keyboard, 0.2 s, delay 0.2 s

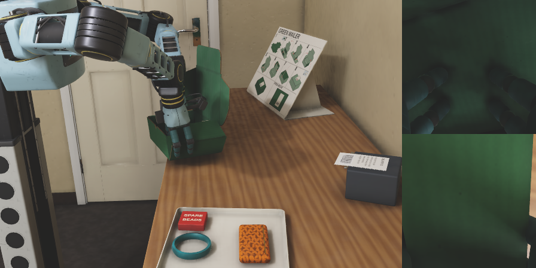R -77 481 1216, 9 99 15, 27 12 -95, 27, tips 19 -17 125, 19 26 129, -19 25 129, -19 -12 126. L -92 508 1368, 2 100 -4, 5 -4 -100, 40, tips 18 27 132, 19 -28 131, -19 -28 131, -19 29 131. Base. Camera 534, -2 34 94, 100 5 0

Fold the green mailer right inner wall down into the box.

R> a10 f3 s3 i1 e4 x15 L> w2 i1 ring 0 -1 -1
